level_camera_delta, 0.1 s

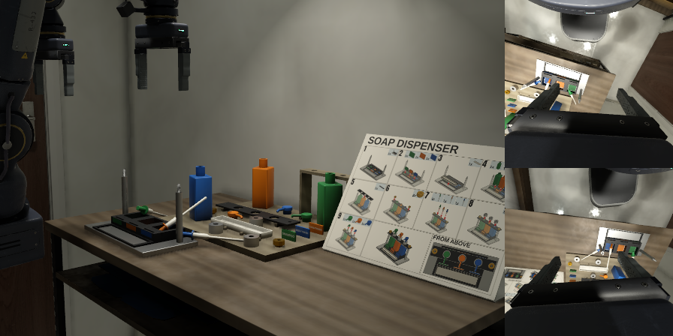R -186 25 1228, 0 100 0, -79 0 61, 110. L -479 46 1431, 0 100 0, -79 0 61, 110. Base. Camera 1192, 0 16 99, 100 0 0

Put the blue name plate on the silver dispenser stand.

R500500500 L500500500 B514461562
